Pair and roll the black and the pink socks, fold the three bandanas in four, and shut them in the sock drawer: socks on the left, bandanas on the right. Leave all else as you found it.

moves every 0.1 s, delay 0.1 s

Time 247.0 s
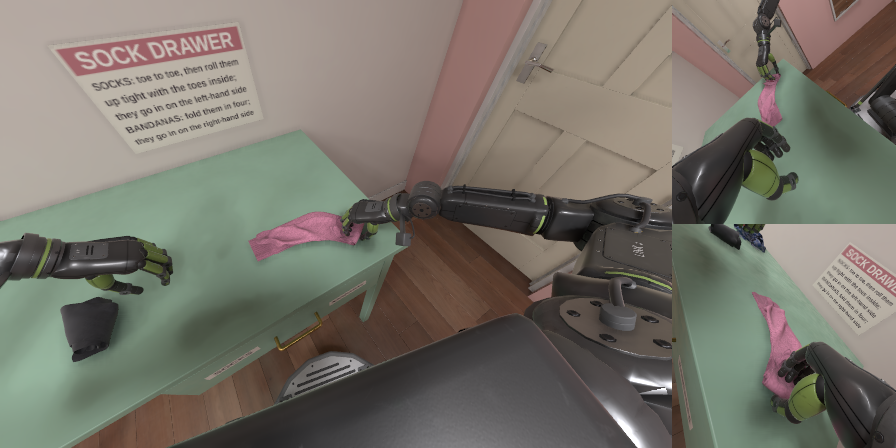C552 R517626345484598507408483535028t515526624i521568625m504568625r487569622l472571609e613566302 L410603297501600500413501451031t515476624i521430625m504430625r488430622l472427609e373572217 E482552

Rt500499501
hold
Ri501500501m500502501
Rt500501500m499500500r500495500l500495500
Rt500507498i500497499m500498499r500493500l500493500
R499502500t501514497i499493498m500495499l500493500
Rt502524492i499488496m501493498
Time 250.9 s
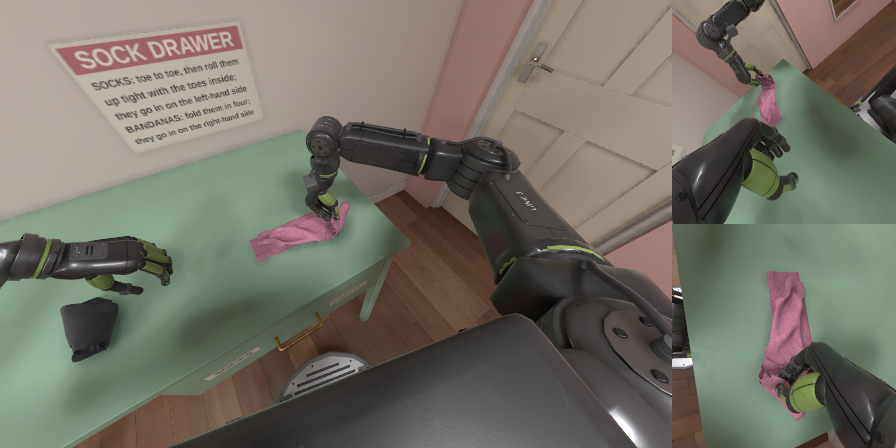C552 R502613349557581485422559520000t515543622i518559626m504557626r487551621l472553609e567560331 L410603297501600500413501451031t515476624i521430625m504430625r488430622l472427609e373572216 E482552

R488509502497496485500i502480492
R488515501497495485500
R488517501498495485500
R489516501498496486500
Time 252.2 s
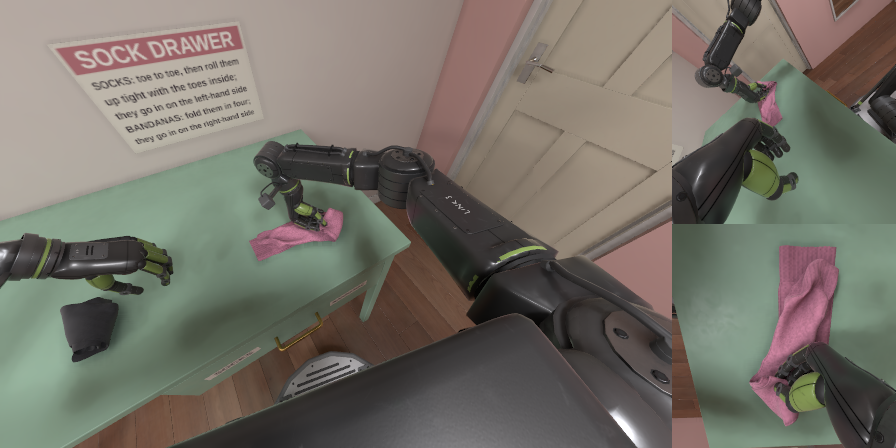C552 R494622351584553487448585507000t518544622i524559626m503553624r487550621l472552609e534563329 L410603297501600500413501451031t515476624i521430625m504430625r488430622l472427609e374572217 E482552

R501498499502500511500t501518492i499484494m501496498r500502500l500502500e520497505
R501498499502500515500t499502500i501492498m501501500r500506500l500505500
R501498499502500516500t498493502i501497499m501504501r500507500
R501498499502501516500t498490502i501499499m500506501r500507500l501506500
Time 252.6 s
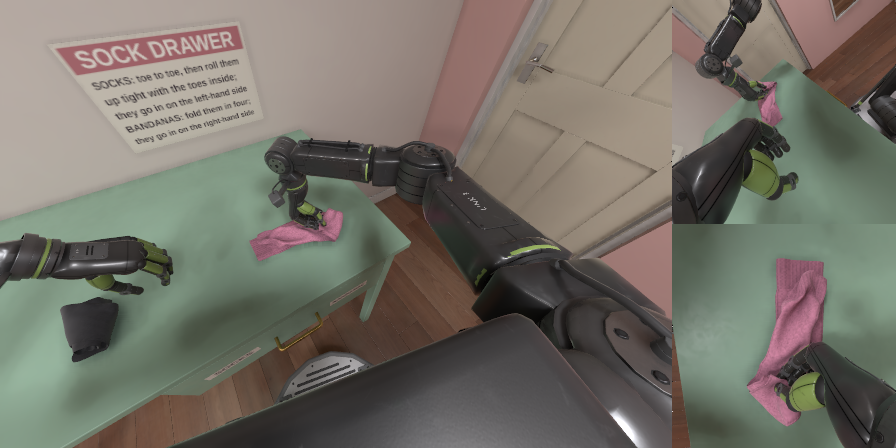C552 R493622351573568490433574509000t517543623i521559626m504554625r487553621l472555609e543562331 L410603297501600500413501451031t515476624i521430625m504430625r488430622l472427609e374572217 E482552

R501498500502501517500t498491501l500505500
R502498500502500517500t499492501i500502500m500504500r500504500l500505500
R502499499502500516500t500498500
R501499499503500516500t500499500i500502500m500502500r500503500l500503500
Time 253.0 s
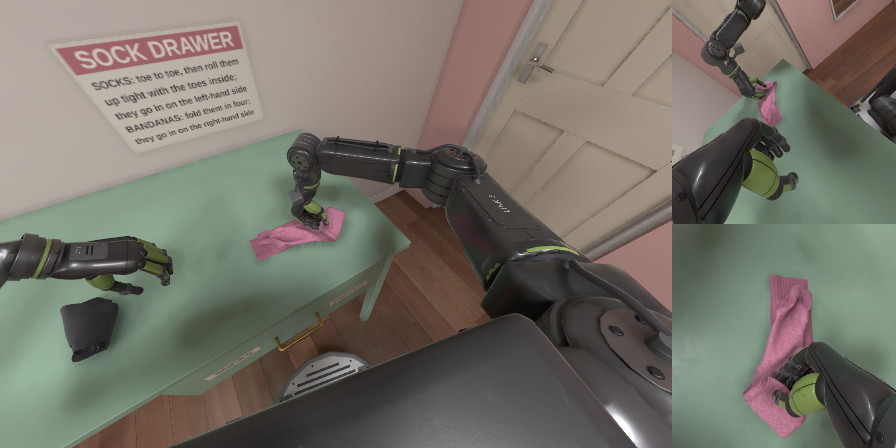C552 R492622351556582492419557511011t515533624i521559625m504559626r487559621l473560609e556564331 L410603297501600500413501451031t515476624i521430625m504430625r488430622l472427609e374572216 E482552

R502499499502500517500i500502500m500501500
R502498499502500517500t500498500i500503500m500502500r500503500l500503500
R501499499502500515500m500502500
R501499500502500513500t500496500i500505500m500504500r500504500l500505500
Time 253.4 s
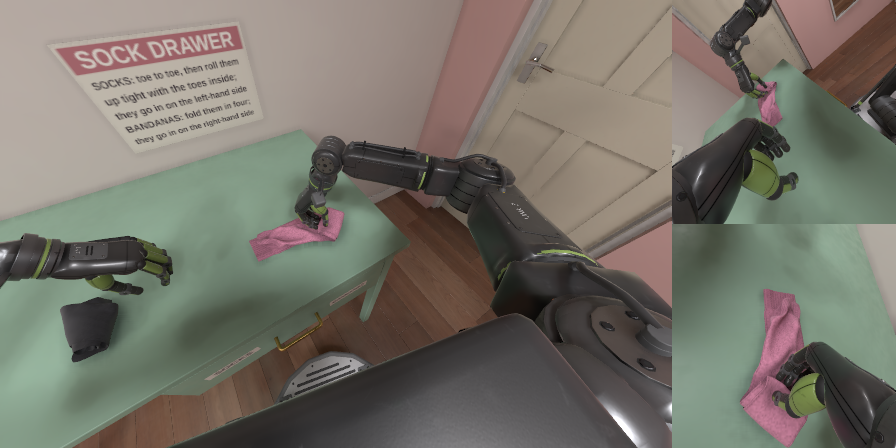C552 R491622351532595496406532513015t515532624i521562625m504562625r487563621l472564609e569568329 L410603297501600500413501451031t515476624i521430625m504430625r488430622l472427609e373572216 E482552

R500499500501500511500
R500500499501500509500t500495500i500505500m500505500r500505500l500505500
R500500499501500509500m500504500e512503495
R500500500501500509500t500494500i500505500m500506500r500505500l500505500
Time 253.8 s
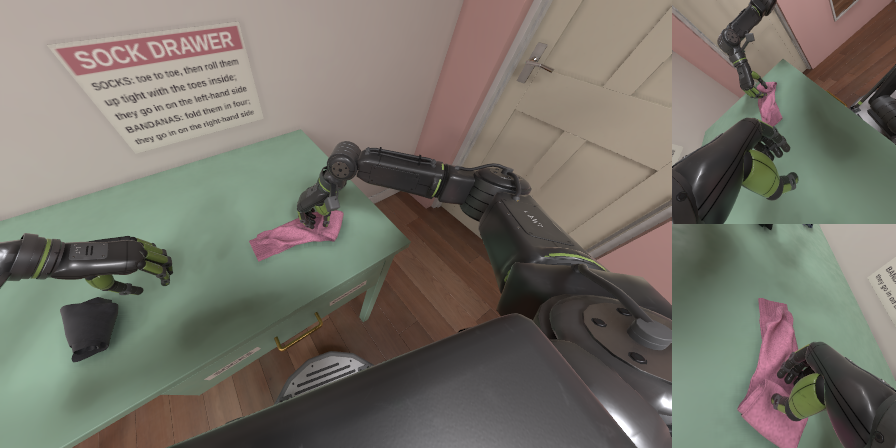C552 R490623351516599498402516514025t515527624i521567625m504566625r487567621l472569609e576571326 L410603297501600500413501451031t515476624i521430625m504430625r488430622l472427609e373572216 E482552

R500500499501500509500m500504500
R501499499501501509500t501494500i500505500m500505500r500505500l500505500
R500495500501501507500t501495500
R500491500501500505500t501494500i500504500m500504500r500504500l500504500
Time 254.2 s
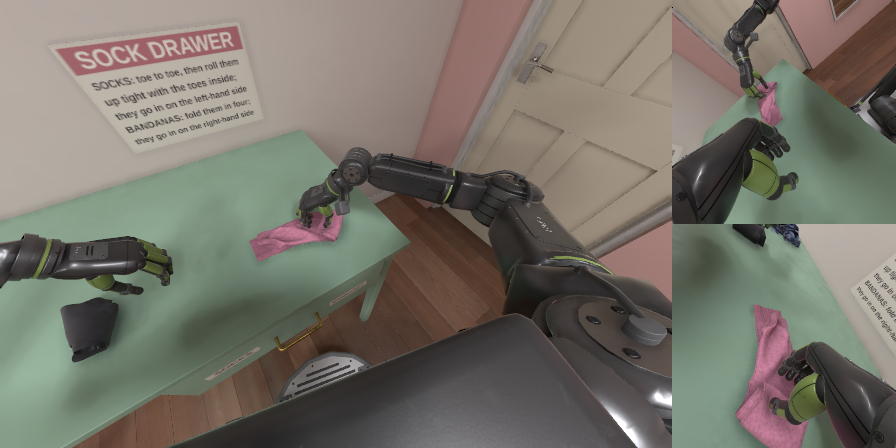C552 R489623351503600500401503515036t515521624i521572625m504572625r487573621l472574609e582573323 L410603297501600500413501451031t515476624i521430625m504430625r488430622l472427609e373572217 E482552

R500486500t500495500
R501483499i500504500m500503500r500503500l500504500
R501481499t500499500
R501483499m500502500r500503500
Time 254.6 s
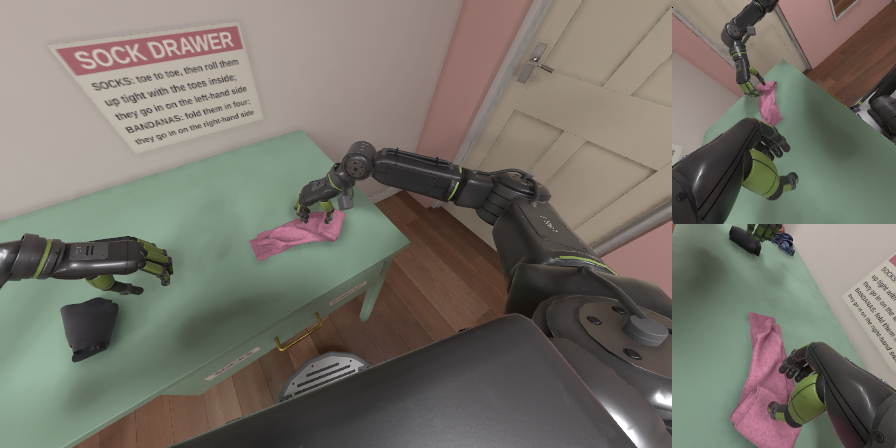C552 R489617351500600501401500514045t515516624i521576625m504576625r487576621l472579609e583572323 L410603297501600500413501451031t515476624i521430625m504430625r488430622l472427609e373572217 E482552

R501487500l500501500
R501491500m500501500
R501495499
hold
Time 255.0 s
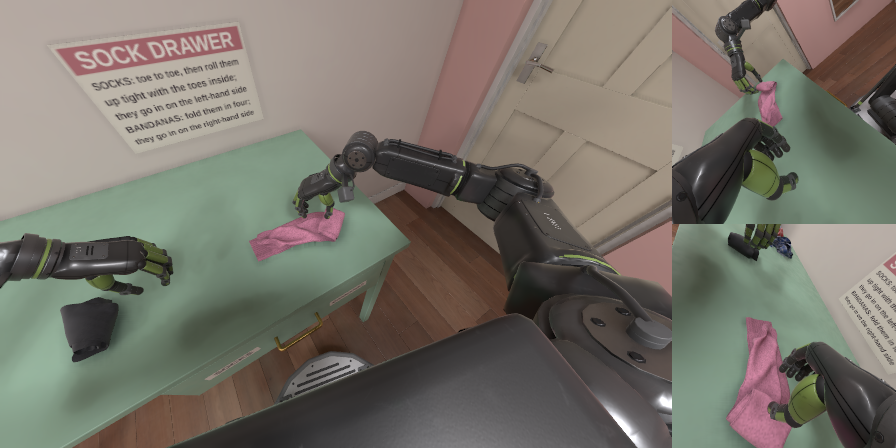C552 R489612351500600501401500514046t515516624i521577625m504577626r487578621l472580609e583569324 L410603297501600500413501451031t515476624i521430625m504430625r488430622l472427609e373572217 E482552

hold
R502499499t500501500i500499500m500499500r500499500
R505499499500502500500r500498500l500499500
R510498499500504500500t500505500i500495500m500495500r500495500l500496500
R517497500499508499500t500509499i500496499m500498499l500495500
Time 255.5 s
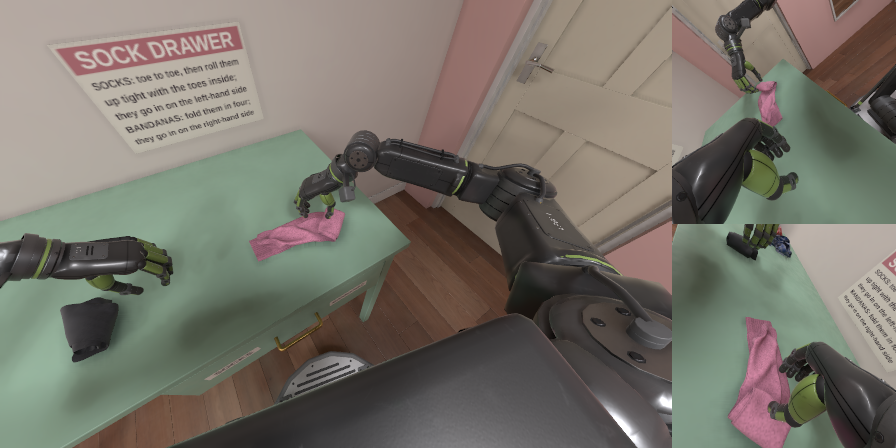C552 R490612351500600500401500516045t515517624i521576625m504577625r487577621l472580609e584569323 L410603297501600500413501451031t515476624i521430625m504430625r488430622l472427609e373572216 E482552

R523498500499510500500t500504500i500496500m500496500r500496500l500497500
R522502498501507505500t500507499i500496500m500497500l500498500
R520506497503503510500t500498500i500501500m500501500
R517509496503501513500i500501500m500499500
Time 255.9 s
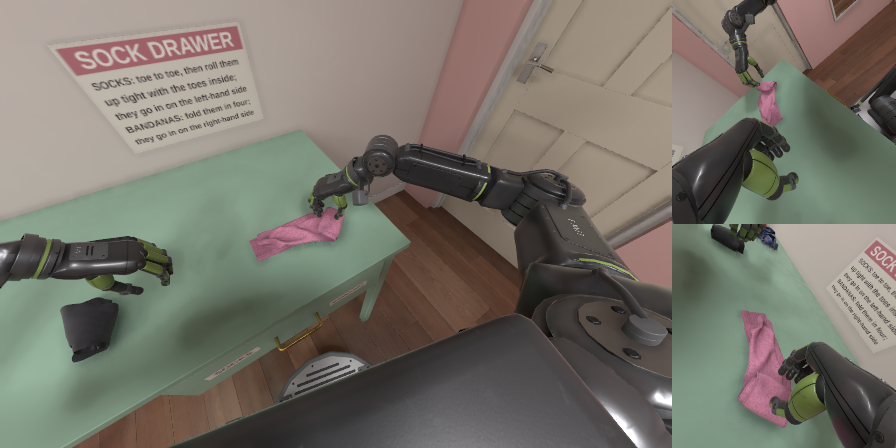C552 R498612351498600501404498527034t515523624i521572625m504573625r487573621l472576609e593569319 L410603297501600500413501451031t515476624i521430625m504430625r488430622l472427609e373572216 E482552

R513513496503500513500i500501500
R508520497502500508500m500499500e513506487
R503525498e503506495
R500522499
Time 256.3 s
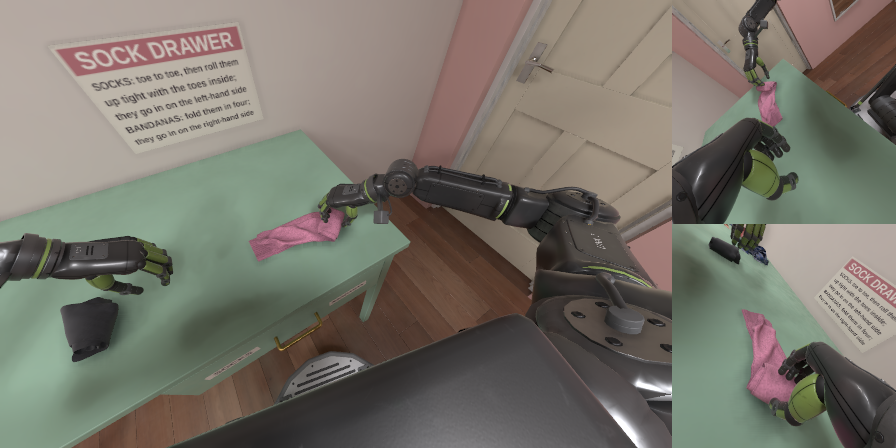C552 R503619350481598505406481527036t515521624i521572625m504572625r487572621l472575609e602571311 L410603297501600500413501451031t515476624i521430625m504430625r488430622l472427609e373572217 E482552

R499514499
R500506499
hold
hold
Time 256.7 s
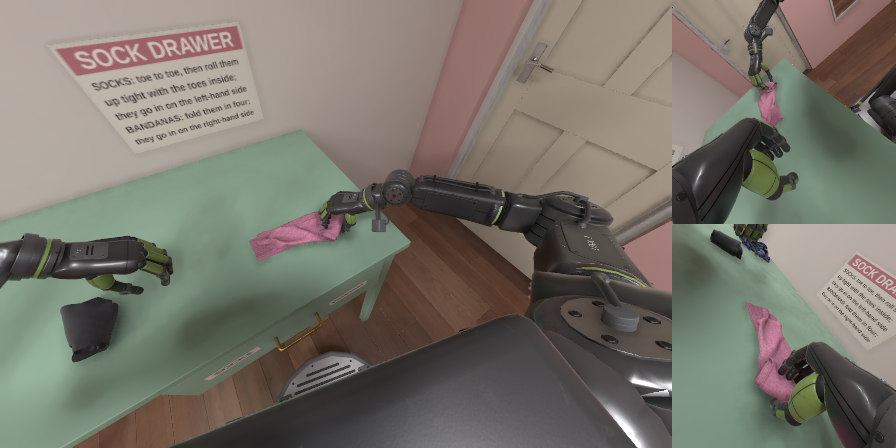C552 R502625350481598505406481527036t515521624i521572625m504572625r487573621l472575609e602574310 L410603297501600500413501451031t515476624i521430625m504430625r488430622l472427609e373572217 E482552

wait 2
R501501499
Rr501500501
R500502499i499500500
hold
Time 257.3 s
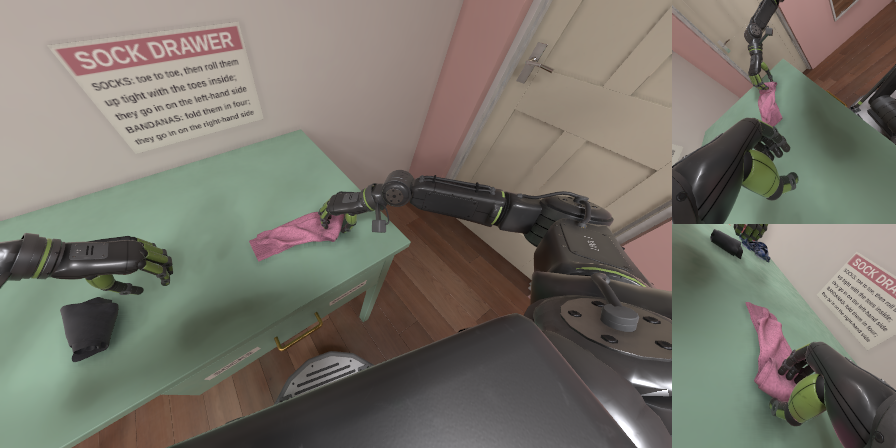C552 R503625350481598505406481527036t515521624i521572625m504572625r487573622l472575609e602574310 L410603297501600500413501451031t515476624i521430625m504430625r488430622l472427609e373572217 E482552

hold
Rm500499501
Rr500500499
R501501499i501500501
Rm501500500r499500499
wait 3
R500501499t500502500i500496499m500499500r500492501l500492500
Rt501510498i500492498m500497499
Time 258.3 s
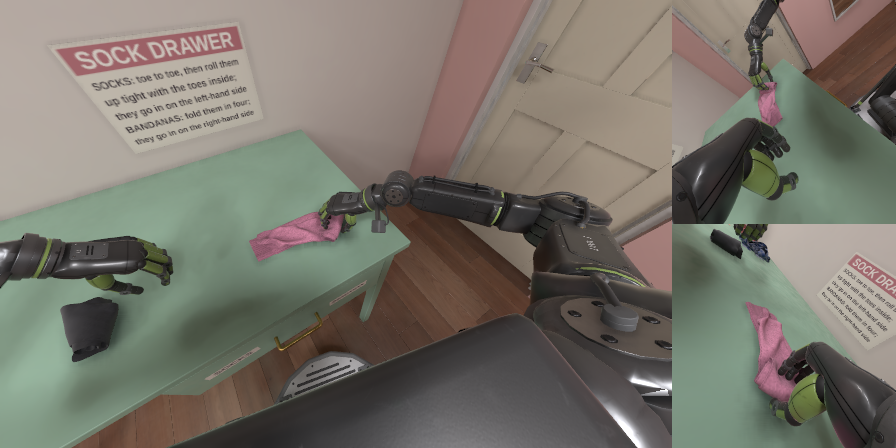C552 R502625350481598505406480527036t515521624i521572626m505572625r487572621l472575609e602574310 L410603297501600500413501451031t515476624i521430625m504430625r488430622l472427609e373572217 E482552

R499501500t500504500i500495499m499495500r500495500l500495500
R498502500i500497500
Rt499500502i500497501m500497501r500497499l501498500
R499501500t499502501i500497501m500496501
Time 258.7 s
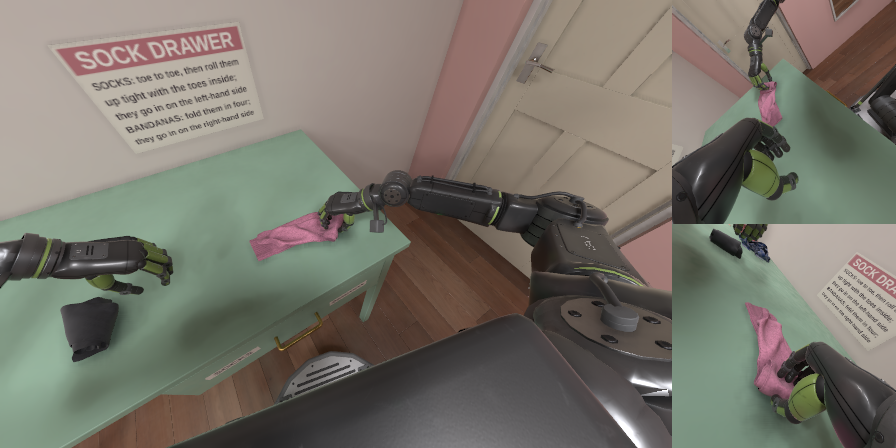C552 R501625350481598505406480527026t516526624i521567625m504567625r487566622l472568610e601574311 L410603297501600500413501451031t515476624i521430625m504430625r488430622l472427609e373572217 E482552

R499501500t500504500i500495500m500496500r500496500l500495500
R499502500t500506500i500495500m500495500r500496500
R499502500t500506500i500494500m500495500r500496500l500495500
R499502500t500506500m500495500r500495500
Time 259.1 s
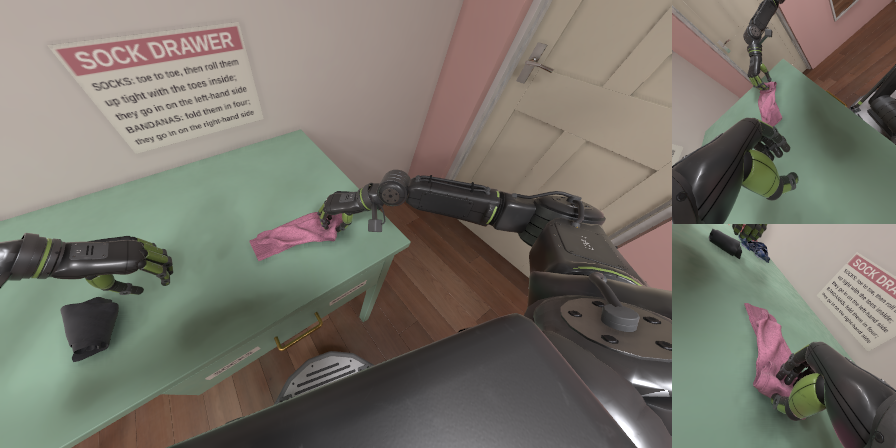C552 R500625351481598505406480527019t515529625i521562626m504563625r487562621l472563610e600574312 L410603297501600500413501451031t515476624i521430625m504430625r488430622l472427609e373572217 E482552

R499503500t500507499i500493499m500495500l500494500
R499503500t500508499i500492499m500495500r500495500l500494500
R500502500t500504499m500495500r500495500l500494500
Rt500503499i500497499m500494500r500495500l500494500
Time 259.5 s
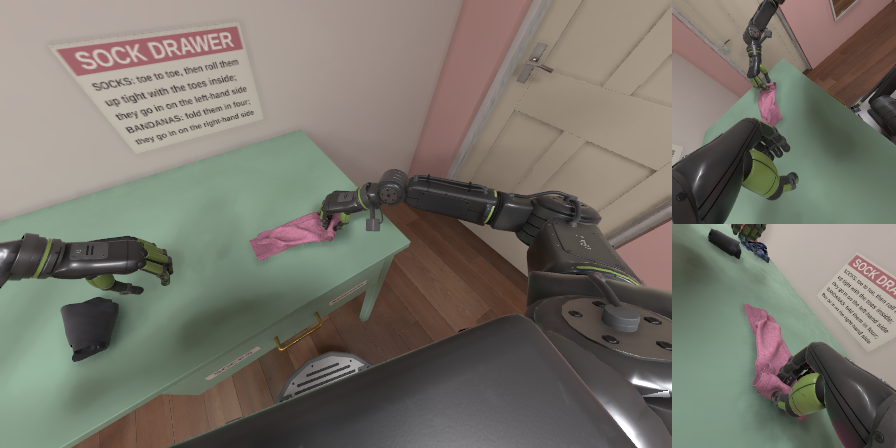C552 R499625351481598505406480527012t515531625i521557626m504558626r487557622l472556610e599575312 L410603297501600500413501451031t515476624i521430625m504430625r488430622l472427609e373572217 E482552

Ri500499499m500494500r500495500l500494500
Rt500505499i500497499m500498499r501494500
Rt501518495i499490497m500496497l501499499
Rt502530489i498483494m501493496
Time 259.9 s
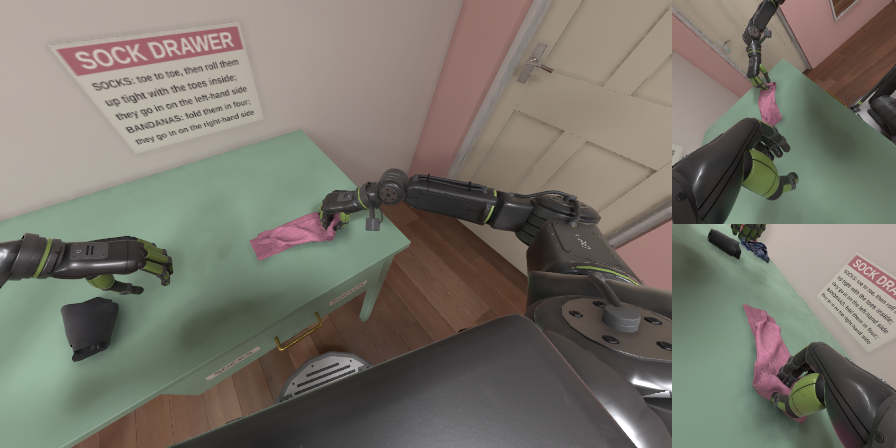C552 R499625351481598505406480527011t516530625i522557626m504556626r487552622l472550610e599575312 L410603297501600500413501451031t515476624i521430625m504430625r488430622l472427609e373572217 E482552

Rt504537483i498479491m501490495r500497499
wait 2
Ri499480491r500496499l500499500
Rt504534484i499479491m501490496
Rr501494497
Rr502493497
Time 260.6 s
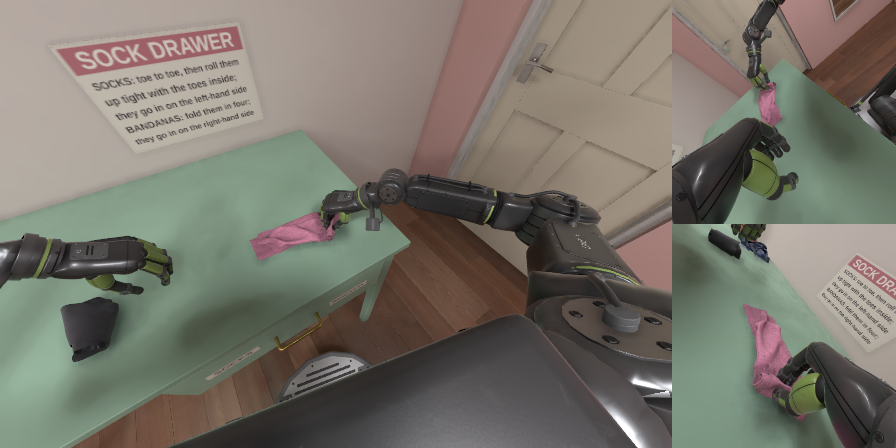C552 R499625351481598505406480527005t516535624i522554626m505555625r487551623l473550609e599575312 L410603297501600500413501451031t515476624i521430625m504430625r488430622l472427609e373572217 E482552

R501502499499500498500m500489496l500499500
R500499499499500495500m500489495r501495498
R498496499497499491500t503535483
R495491500496498487500i497479490
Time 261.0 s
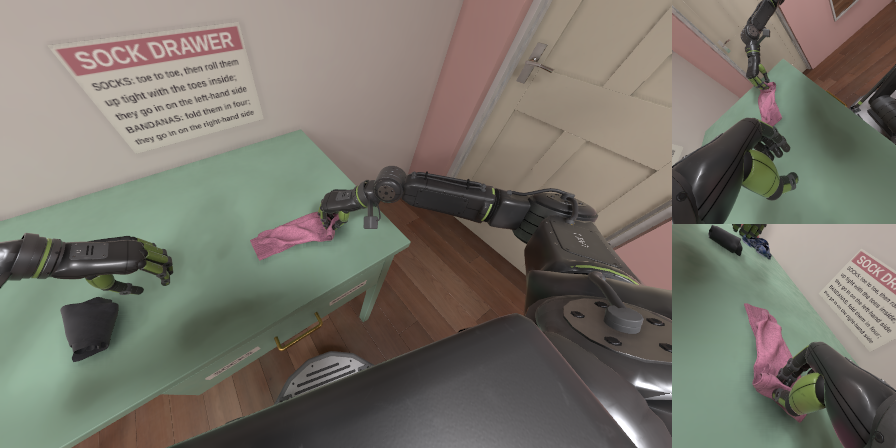C552 R499624351486599504405485527004t516535624i522554626m505554625r487548622l473549609e598574313 L410603297501600500413501451031t515476624i521430625m504430625r488430622l472427609e373572217 E482552

R493488501496498484500r501496498
R492487501497498484500
R492488500497497484500i496479491
R492490500497496484500i496480491
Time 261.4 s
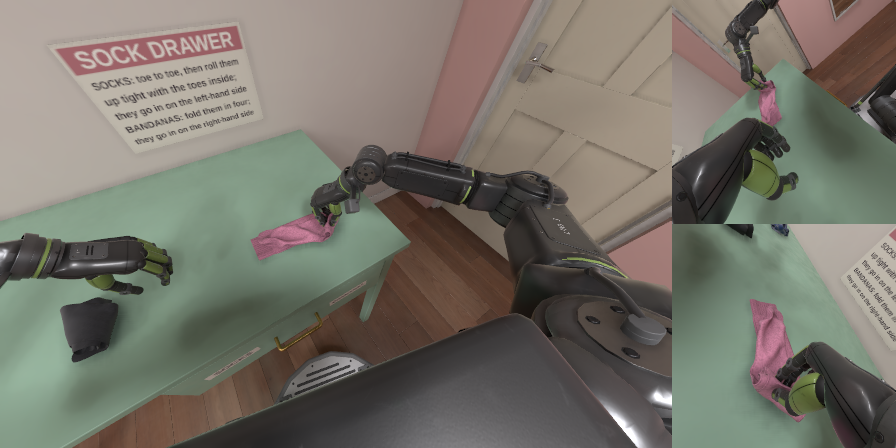C552 R497620351508600498403509524004t517535624i523553626m505554625r488547621l473549609e589571321 L410603297501600500413501451031t515476624i521430625m504430625r488430622l472427609e373572217 E482552

R491492500497496485500
R490493500497496485500t503536483i498479490
R490494500497495484500
R490495499498495484500
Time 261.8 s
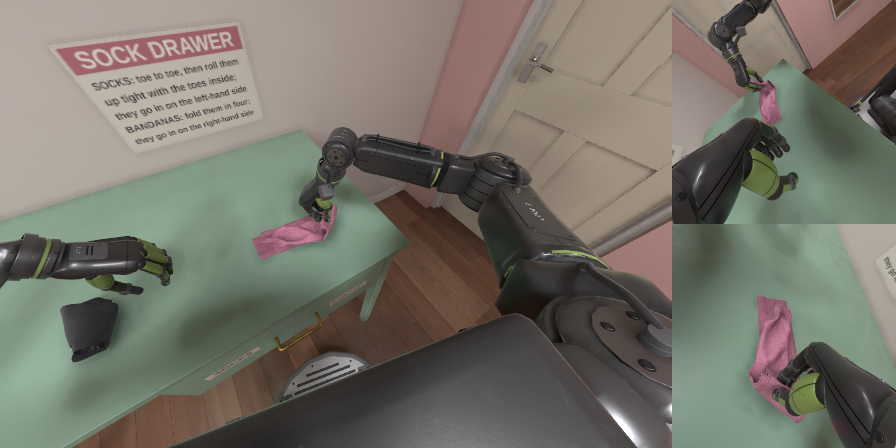C552 R493617351532595494407532517004t516535624i520553626m505554625r488546621l473549609e574566328 L410603297501600500413501451031t515476624i521430625m504430625r488430622l472427609e373572217 E482552

R489496498498496485500
R489498498498496485500
R490500497499495484500
R490501497499495484500
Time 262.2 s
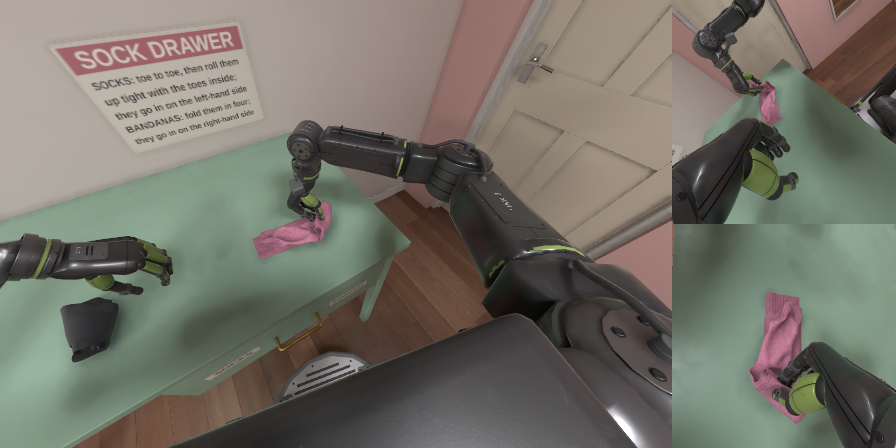C552 R490615351551586493415551510004t516535625i519553626m505553625r488546620l473549609e558562332 L410603297501600500413501451031t515476624i521430625m504430625r488430622l472427609e373572216 E482552

R489504497499495485500
R488507496500495485500
R487510495500494485500
R486513494500494485500
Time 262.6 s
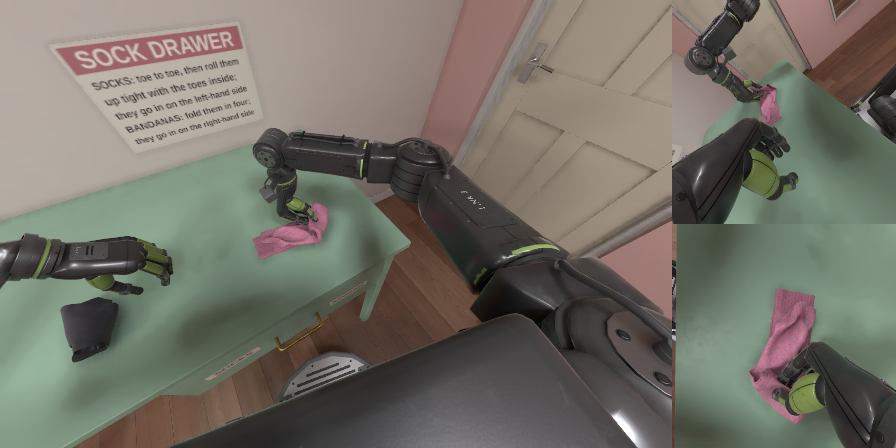C552 R485617350572569497431572503004t516535625i519553626m505553625r488546620l473549609e540561331 L410603296501600500413501451031t515476624i521430625m504430625r488430622l472427609e374572216 E482552

R489512494500495487500
R493508495500496491500
R497504498501498495500
hold
